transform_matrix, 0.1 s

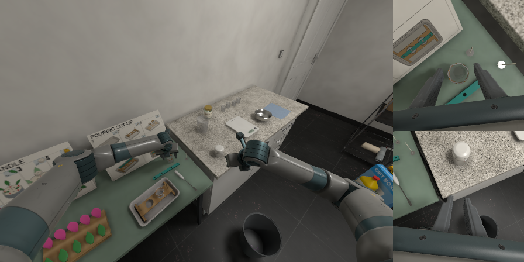R 536 -227 1049, 46 2 -89, 2 -100 -1, 24. L 738 107 895, 34 2 -94, 4 -100 -1, 68. Base. Head -6 41. Camera 140 -9 1638, 75 -7 -66, -10 -100 0
right matrix: 0.889 0.019 0.457 0.536 0.013 -1.000 0.016 -0.227 0.457 -0.009 -0.889 1.049; gripper: 0.024
left matrix: 0.941 0.036 0.338 0.738 0.032 -0.999 0.017 0.107 0.338 -0.005 -0.941 0.895; gripper: 0.068
base: 0.000 0.000 0.000
head: -0.100 0.720

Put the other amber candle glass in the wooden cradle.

right matrix: 0.890 0.019 0.456 0.536 0.013 -1.000 0.017 -0.227 0.457 -0.009 -0.890 1.049
left matrix: 0.941 0.036 0.337 0.738 0.031 -0.999 0.018 0.107 0.337 -0.006 -0.941 0.895; gripper: 0.028
